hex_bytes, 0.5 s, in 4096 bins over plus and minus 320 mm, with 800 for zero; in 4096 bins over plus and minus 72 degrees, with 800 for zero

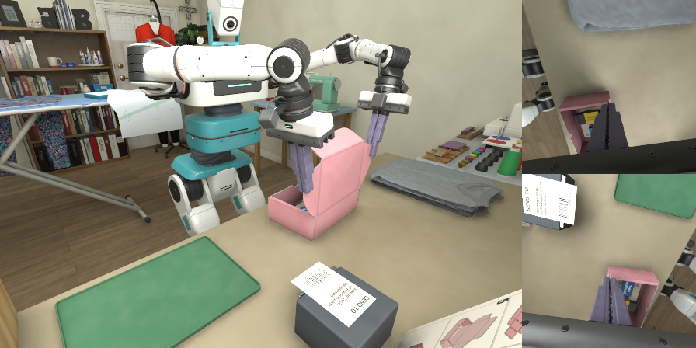R 96 263 539, 19 97 17, -71 2 70, 2. L 318 264 764, -17 97 -20, 72 -2 -70, 2. Base. Camera 1213, 0 40 92, 100 0 0

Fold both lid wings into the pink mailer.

7F384B80585C7FF961FFE7F47B380679D8066A2FFF800800800
